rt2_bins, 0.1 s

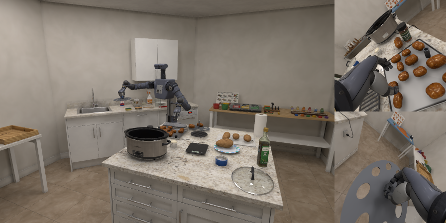R 552 -261 303, 0 0 -100, 94 34 0, 9, tips 15 30 124, 15 62 126, 7 45 63, -10 43 56, -22 42 51. L 390 600 152, 8 4 -100, -89 -44 -8, 58, tips 15 -10 125, 24 -83 125, 6 -83 125, -10 -41 66, -21 -40 59. Base. Camera 1844 2095 715, -65 -73 -22, -75 67 0

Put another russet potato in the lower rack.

0 128 128 128 128 128 128 255 128 128 128 128 128 128 128 128 128 128 128 128 128 128 128 146 123 128 127 130 126 97 128 128 128 128 128 128 128 128 128 128 128 128 128 128 128 128 128 128
